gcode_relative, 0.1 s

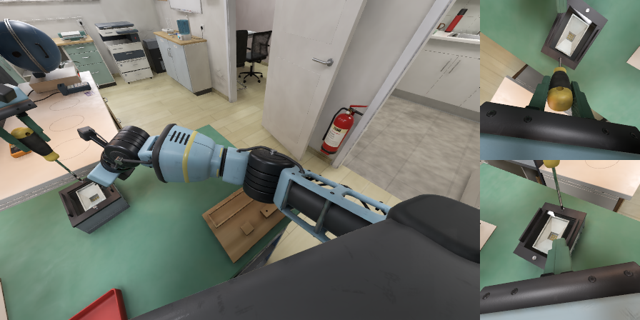R 558 271 127, 31 70 -64, 91 -41 -1, 0. L 625 379 235, -1 0 -100, -73 68 1, 33. Base. Head -18 47. Camera 167 -25 499, 65 -21 -73, -31 -95 0

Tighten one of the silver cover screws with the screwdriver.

T1 G91 G1 X0.0 Y0.0 Z0.0 A0.0 B0.0 C0.0 S0.4
T2 G91 G1 X0.1 Y-0.2 Z3.0 A0.0 B-0.1 C4.4 S0.2
